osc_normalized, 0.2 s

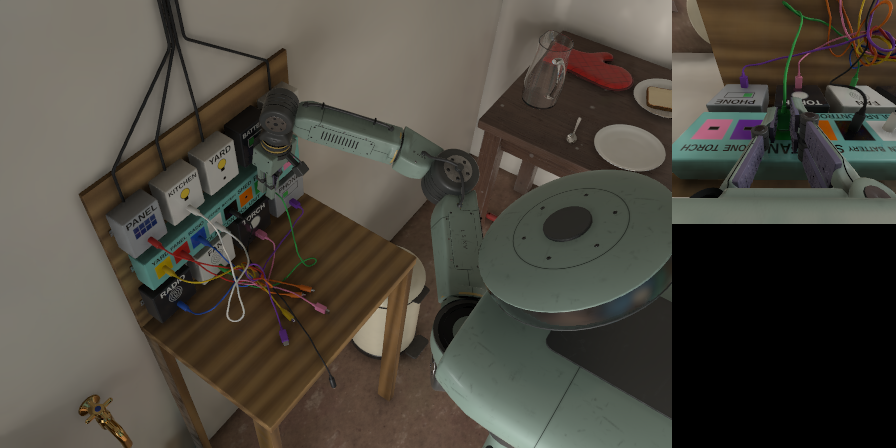R 798 -134 207, 20 0 -98, 0 100 0, 15. Base. Camera 81 568 1250, 39 -51 -77, -80 -60 0

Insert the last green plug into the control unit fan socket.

[0.009, 0.001, 0.001, -0.006, -0.001, 0.003, 0.99, 0.000, 0.000, 0.000]
